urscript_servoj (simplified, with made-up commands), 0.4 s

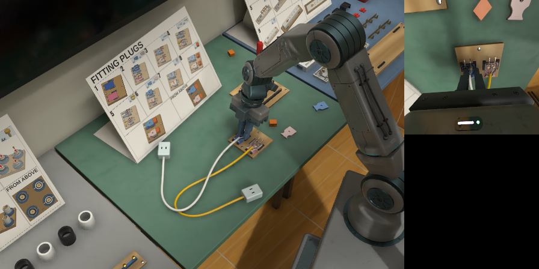R joints 14 30 -11 115 28 40 62, 490 -131 792, 6 20 -98, -95 31 0, 12. Torso joints 412. Base. Camera 147 788 1932, 30 -57 -76, -90 -44 -2
servoj([0.2508, 0.5205, -0.1836, 2.0144, 0.4806, 0.6978, 1.0873])
rq_move(226)
set_torso([0.412])
set_base([0.000, 0.000, 0.0000])

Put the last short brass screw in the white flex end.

servoj([0.2557, 0.4850, -0.2052, 1.9929, 0.4538, 0.7560, 1.0980])
